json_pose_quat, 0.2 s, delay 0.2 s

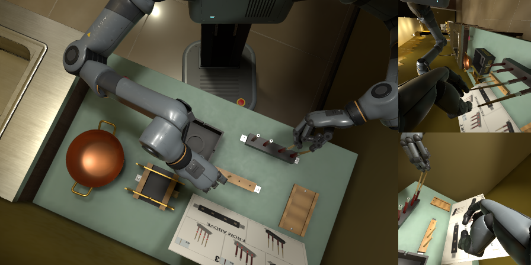R 567 -88 288, 9 12 -99, 64 75 15, 4, tips 17 32 108, 25 60 109, 6 44 75, -13 40 67. L 484 184 278, 72 -28 -64, 36 93 -1, 20, tips 17 -28 123, 25 -65 125, 6 -65 125, -13 -40 67. Base. Camera 594 -114 1159, -16 0 -99, 0 100 0
{"right": {"position": [0.567, -0.088, 0.288], "rotation": [0.022, 0.343, 0.936, 0.070], "gripper": 0.004, "thumb": [0.017, 0.032, 0.108], "index": [0.025, 0.060, 0.109], "middle": [0.006, 0.044, 0.075], "ring": [-0.013, 0.040, 0.067]}, "left": {"position": [0.484, 0.184, 0.278], "rotation": [0.416, 0.164, 0.891, -0.080], "gripper": 0.020, "thumb": [0.017, -0.028, 0.123], "index": [0.025, -0.065, 0.125], "middle": [0.006, -0.065, 0.125], "ring": [-0.013, -0.040, 0.067]}, "base": [0.000, 0.000, 0.000]}

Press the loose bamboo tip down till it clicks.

{"right": {"position": [0.568, -0.088, 0.287], "gripper": 0.003, "thumb": [0.017, 0.032, 0.107], "ring": [-0.013, 0.040, 0.066]}, "left": {"position": [0.486, 0.183, 0.268], "rotation": [0.414, 0.165, 0.892, -0.077], "gripper": 0.021, "thumb": [0.016, -0.028, 0.123], "index": [0.025, -0.066, 0.125], "ring": [-0.013, -0.040, 0.066]}}
